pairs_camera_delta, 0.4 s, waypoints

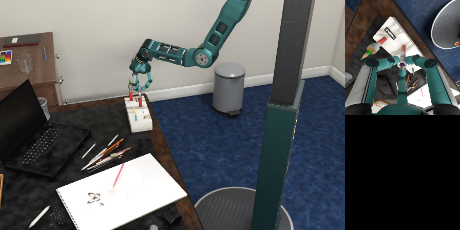R -157 -131 1980, -7 84 54, 53 49 -69, 15, tips 0 -17 150, 13 8 150, -14 8 149. Base. Camera 1145, -1 -83 -56

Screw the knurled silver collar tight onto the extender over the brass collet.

position x=+0 y=+2 z=+1 grip=-15 thumb thumb_x=+0 thumb_y=+17 thumb_z=-10 index index_x=-23 index_y=-13 index_z=-16 middle middle_x=+21 middle_y=-12 middle_z=-13 | base forward=+0 left=+0 turn_left=+0.0
